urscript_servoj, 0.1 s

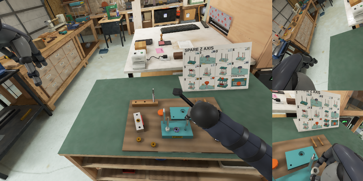R joints -3 9 -23 123 -34 -101 97, 434 -221 162, 36 9 -93, 25 -97 0, 7, tips 15 30 124, 16 60 125, 7 45 62, -10 42 56, -22 41 51. L joints 85 45 -56 102 62 -97 46, 584 222 497, 0 0 -100, -100 0 0, 96, tips 15 12 123, 21 -106 124, 4 -106 125, -13 -107 122, -28 -104 102. Torso joints 906. Base. Camera 188 97 646, 72 -26 -64, -44 -89 -13
servoj([-0.0598, 0.1636, -0.4044, 2.1505, -0.5888, -1.7631, 1.6852]) # right
rq_move(236) # right
set_thumb([0.015, 0.030, 0.124]) # right
set_index([0.016, 0.060, 0.125]) # right
set_middle([0.007, 0.045, 0.062]) # right
set_ring([-0.010, 0.042, 0.056]) # right
set_little([-0.022, 0.041, 0.051]) # right
servoj([1.4786, 0.7900, -0.9782, 1.7792, 1.0899, -1.6853, 0.8084]) # left
rq_move(0) # left
set_thumb([0.015, 0.012, 0.123]) # left
set_index([0.021, -0.106, 0.124]) # left
set_middle([0.004, -0.106, 0.125]) # left
set_ring([-0.013, -0.107, 0.122]) # left
set_little([-0.028, -0.104, 0.102]) # left
set_torso([0.906])
set_base([0.000, 0.000, 0.0000])

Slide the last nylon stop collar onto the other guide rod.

servoj([-0.0649, 0.1638, -0.4048, 2.1448, -0.5899, -1.7541, 1.6912]) # right
rq_move(255) # right
set_thumb([0.016, 0.040, 0.122]) # right
set_index([0.017, 0.051, 0.123]) # right
set_ring([-0.011, 0.042, 0.056]) # right
set_little([-0.021, 0.041, 0.051]) # right
set_base([0.000, 0.000, 0.0003])
